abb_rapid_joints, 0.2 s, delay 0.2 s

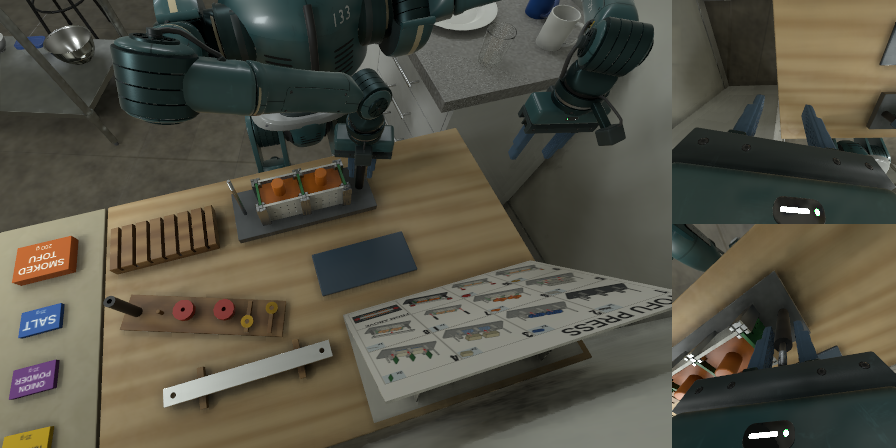R joints 118 2 -108 111 -68 66 -60, 297 56 83, 0 0 -100, 33 94 0, 28. L joints 136 67 -124 107 -72 94 21, 409 351 182, 1 1 -100, -26 -97 -1, 54. Torso joints 393. Base. Camera 692 -110 669, -44 12 -89, 28 96 -1
T_ROB_R: MoveAbsJ [117.7,1.9,-107.9,111.4,-68.3,65.7,-60.3], vmax, fine, tool0;
T_ROB_R: g_MoveTo 27.8;
T_ROB_L: MoveAbsJ [136.2,66.5,-123.8,106.7,-71.9,94.5,20.5], vmax, fine, tool0;
T_ROB_L: g_MoveTo 53.6;
Set_torso [393.2];
Set_base [0.0,0.0,0.0];

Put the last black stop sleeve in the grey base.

T_ROB_R: MoveAbsJ [119.8,2.4,-106.8,111.2,-65.8,66.5,-61.4], vmax, fine, tool0;
T_ROB_R: g_MoveTo 27.2;
T_ROB_L: MoveAbsJ [136.3,66.6,-123.8,106.7,-71.9,94.5,20.5], vmax, fine, tool0;
Set_base [-0.1,-0.1,0.0];
